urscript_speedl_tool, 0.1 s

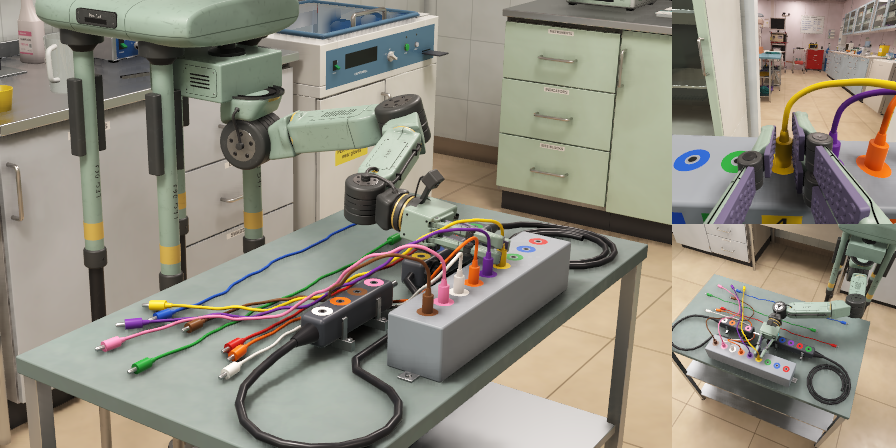R 252 610 1624, 81 11 -57, -57 -3 -82, 14. Base. Camera 1576, 0 33 94, 100 -1 0

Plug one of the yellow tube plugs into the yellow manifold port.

speedl(in_tool([0.014, 0.000, -0.008, 0.00, 0.05, 0.00]), a=5)
rq_move(254)
set_base([0.000, 0.000, 0.00])
